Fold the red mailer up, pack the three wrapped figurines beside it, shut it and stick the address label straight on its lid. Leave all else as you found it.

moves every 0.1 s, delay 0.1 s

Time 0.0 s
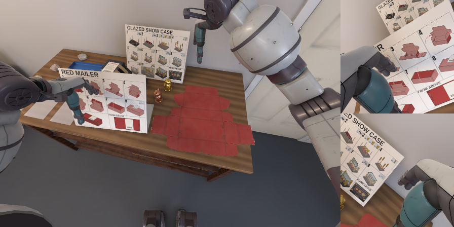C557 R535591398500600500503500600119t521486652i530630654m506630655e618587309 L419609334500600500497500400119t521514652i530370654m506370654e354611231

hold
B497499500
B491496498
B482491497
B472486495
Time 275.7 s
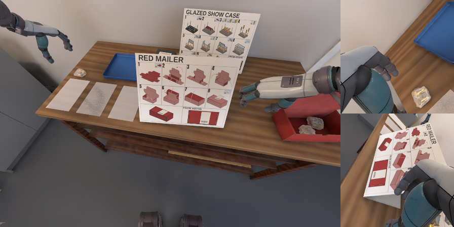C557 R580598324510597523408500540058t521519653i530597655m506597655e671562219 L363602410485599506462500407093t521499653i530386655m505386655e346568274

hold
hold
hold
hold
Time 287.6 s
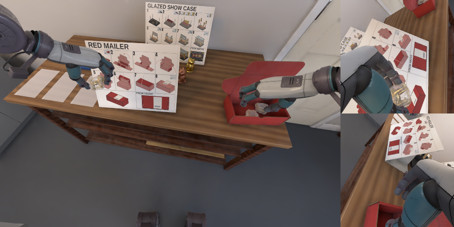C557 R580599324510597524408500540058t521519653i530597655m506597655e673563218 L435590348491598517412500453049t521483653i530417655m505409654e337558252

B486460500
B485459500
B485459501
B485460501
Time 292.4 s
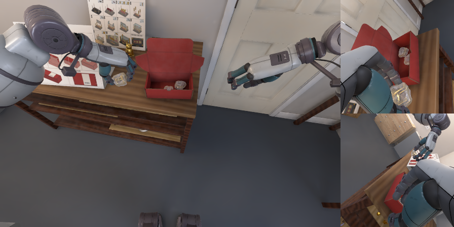C557 R566590346482592536402488482030t521533653i530582655m506584654e654591255 L456599362489597522410500457049t522483653i530417655m506409654e353580278

R480488536506474504500t500501500i500501500m500499500 L533512522503502501500
R480488537507474504500t500499500 L533512522503502500500
R479488537507474505500m500501500 L533512522503503500500
R479488537507474504500 L533512522503503501500
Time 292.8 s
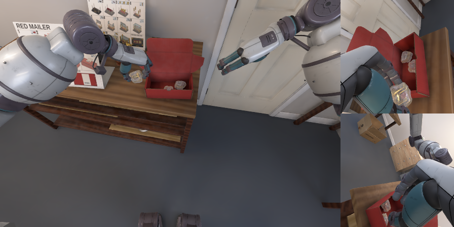C557 R557585362461586533419485444028t521534653i530583655m506583654e638594281 L471604372489596525408500460049t522483653i530417655m506409654e366588291

R479488537507474504500e462484554 L533512521503502501500
R479488537507474504500e472468550 L531512520503502501500
R479488537507474504500e477455547 L526510517
R480488538507475504500e475449546 L518507512502501500500t500479497m501508498
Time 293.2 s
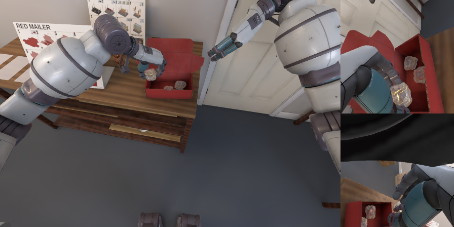C557 R547579378444580521449487415030t521533653i530583655m506583654e624582303 L484609381488595529407499463049t522483653i530417655m506409654e378592300

R480488537507476504500e470448544 L510504507
R480489535507477503500e466449540 L504502503
R482490530506480503500e468449533
R488493521504486502500e479452522
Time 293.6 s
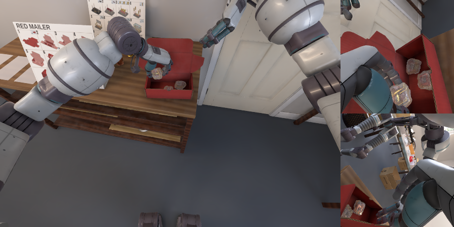C557 R538574393433574505485493401030t521532653i530583655m506583654e609560321 L489611384488595530407500463049t522483653i530417655m506409654e381593302

R494496513503492500500e489463511
R499498505e497481504
hold
R501501500501501500500
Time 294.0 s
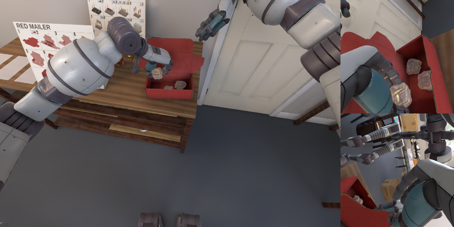C557 R535572398432573500496496400030t521532653i530583655m506583654e606550324 L489611384488595530407500463049t522483653i530417655m506409654e381593302

hold
hold
hold
L499499500
hold
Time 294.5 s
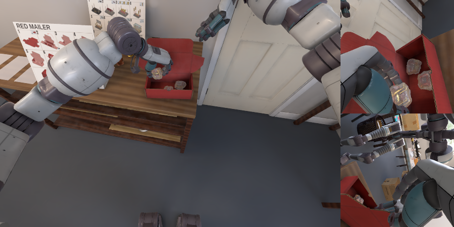C557 R535573398432573501495496400030t521532653i530583655m506583654e607550324 L489611384488595530407500463049t522483653i530417655m506409654e381593301

hold
hold
L500507502
L500514504t502479497
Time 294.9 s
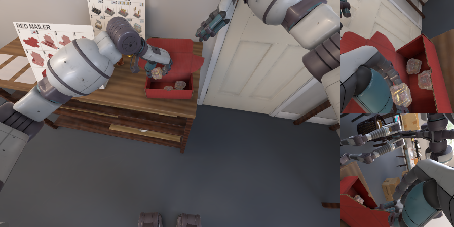C557 R535573398432573501495496400030t521532653i530583655m506583654e607550324 L488612385488595530407500463049t522483653i530417655m506409654e381594301

L500523505
L500528506
L499531506
L500530505
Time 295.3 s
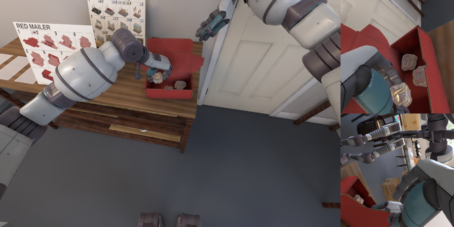C557 R535573398432573501495496400030t521532653i530583655m506583654e607550324 L488623387488595530407500464049t522483653i530417655m506409654e382598299

L500526504
L500522503e499505496
L500517502
L500511501
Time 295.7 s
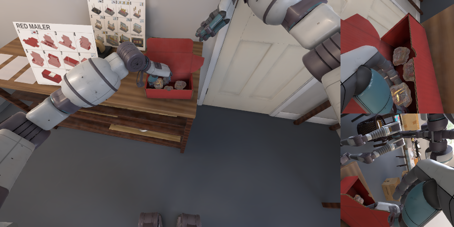C557 R535572398432573501495496400030t521532653i530583655m506583654e607550324 L488633388488595530407500463049t522483653i530417655m506409654e382601297

L500506500
L500504500
hold
hold
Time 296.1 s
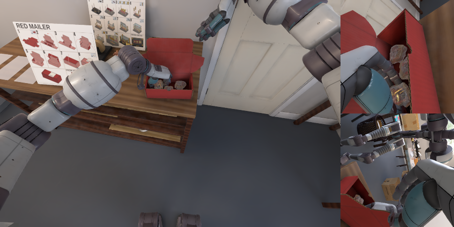C557 R535572398432573501495496400030t521532653i530583655m506583654e607550324 L488635388488595530407500463049t522483653i530418655m506409654e382601296

Lt502484498i499511497m500506498
Lt501495499i500504499m500502499
Lt500501500i500499500m500499500
hold
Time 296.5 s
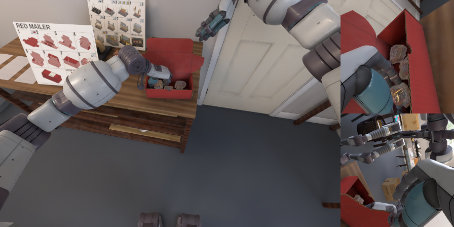C557 R535572398432573501495496400030t521532653i530583655m506583654e607550324 L488635388488595530407500463051t522485653i530417655m506409654e382601296

Li500499500m500499500
Lt499500500i500499500m500498500
Lt500502500i500497500m500496500
Lt500503500i500493499m500495500
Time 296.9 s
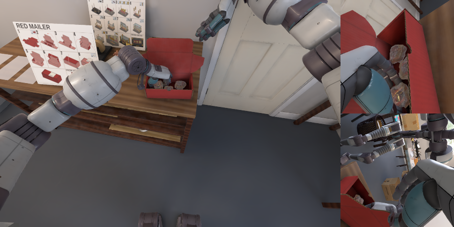C557 R535572398432573501495496400030t521532653i530583655m506583654e607550324 L488635388488595530407500463055t522486653i530415655m506406654e382601296

Lt500502500i500489499m500497500
Lt500499500i500490499
Lt500497500
Lt500496500
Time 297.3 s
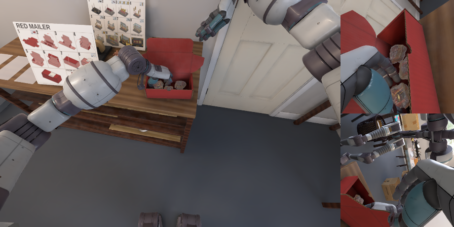C557 R535572398432573501495496400030t521532653i530583655m506583654e607550324 L488635388488595530407500463063t522487653i530404654m506403654e382601296

L500499500t500496500
L500495500
L500490500
L500481499
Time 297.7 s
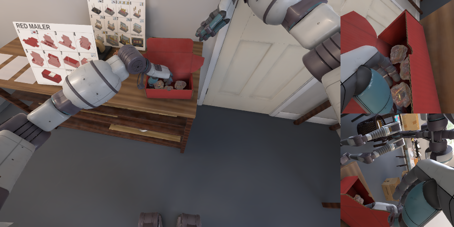C557 R535572398432573501495496400030t521532653i530583655m506583654e607550324 L488633388488595530407500463059t522483653i530403654m506403654e382601297

L499473497500501500500t499499500
L497469494500502500500t499498500
L493469491500504501500
L486473490501510502500
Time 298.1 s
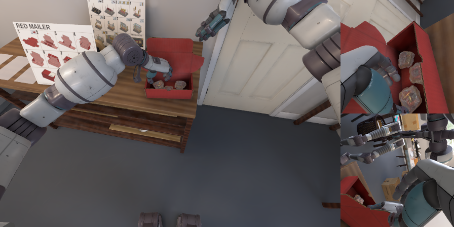C557 R535572398432573501495496400030t521532653i530583655m506583654e607550324 L487621386488594531406500467058t521482653i530403654m506403654e379596299

L479480491501516502500t500499500
L473489493501519502500
R499500500 L471495495502520502500
L477499497501516502500
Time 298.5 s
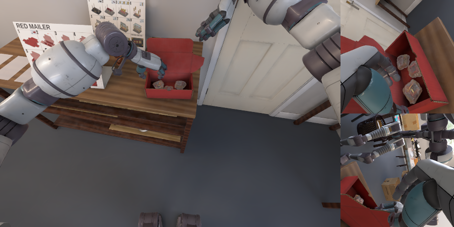C557 R535572398432573501495496400030t521532653i530583655m506583654e607550324 L477614383494593537400497492057t521481653i530403654m506403654e370589295

L485499498500511502500
L493500500500506501500
hold
L500501500
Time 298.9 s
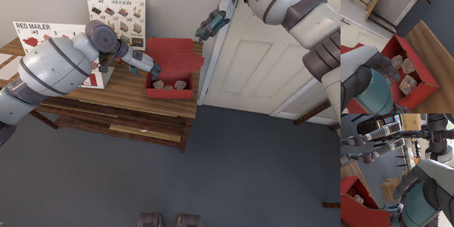C557 R535572398432573501495496400030t521532653i530583655m506583654e607550324 L473614382497593538400496503057t521481653i530403654m506403654e368587293

hold
R500501500 Lt500498500i500501501m500501500
R498504499501500500500 L500504500t500495500i500504501m500505500
R496508498502500500500 L501510500t500492500i500508500m500508500
R493512497502500500500 L501515499t500489500i500510500m500511500
